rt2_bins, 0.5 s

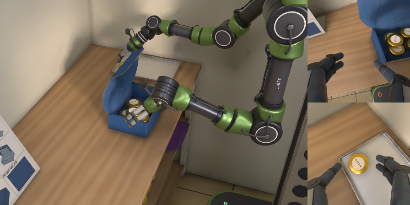R 756 -327 75, 47 -24 -85, -45 -89 0, 81, tips 0 -50 145, 12 49 147, -12 48 147. L 510 214 162, 61 -2 -79, -29 -93 -21, 71, tips 0 45 145, 12 -44 147, -12 -44 146. Base. Camera 118 1341 1094, 23 -78 -59, -95 -31 4

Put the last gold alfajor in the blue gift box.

0 131 128 123 128 128 126 90 128 128 128 128 128 128 128 128 128 128 128 128 128 128 128 110 128 128 128 128 128 128 128 128 128 128 128 128
